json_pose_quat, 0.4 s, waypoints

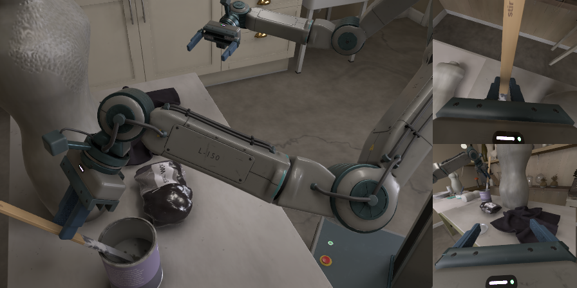R 707 38 171, 9 98 -18, 100 -9 0, 110. L 613 763 249, 32 56 -76, 87 -50 0, 21. Camera 247 1005 756, 30 -68 -67, -91 -41 1
{"right": {"position": [0.707, 0.038, 0.171], "rotation": [0.432, -0.566, -0.518, -0.474], "gripper": 0.110}, "left": {"position": [0.613, 0.763, 0.249], "rotation": [0.174, -0.813, -0.470, -0.296], "gripper": 0.021}}

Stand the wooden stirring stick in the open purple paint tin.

{"right": {"rotation": [0.437, -0.565, -0.517, -0.472]}, "left": {"position": [0.602, 0.745, 0.201], "rotation": [0.173, -0.814, -0.470, -0.294], "gripper": 0.009}}
